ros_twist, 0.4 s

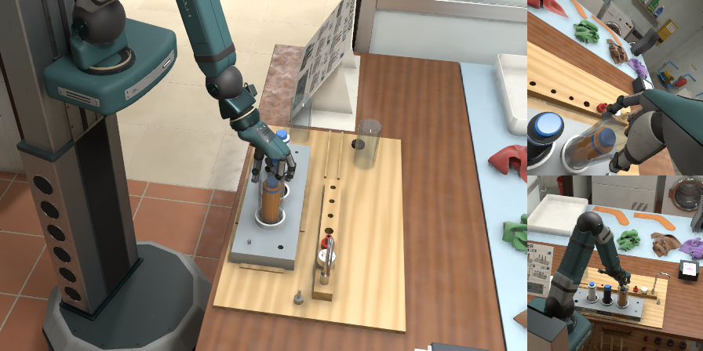R 514 -57 178, 0 0 -100, 99 -15 0, 23, tips -8 22 124, 38 76 125, 6 45 69. Base. Camera 923 -1009 1096, -31 68 -66, 90 43 3

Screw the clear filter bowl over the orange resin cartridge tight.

twist: {linear: {x: 0.000, y: 0.000, z: 0.000}, angular: {x: 0.00, y: 0.00, z: 0.00}}
gripper: {position: 0.010}
thumb: {thumb_x: 0.029, thumb_y: 0.010, thumb_z: 0.000}
index: {index_x: -0.017, index_y: -0.015, index_z: -0.005}
middle: {middle_x: 0.000, middle_y: 0.000, middle_z: 0.000}
cmd_vel: {linear: {x: 0.000, y: 0.000}, angular: {z: 0.000}}
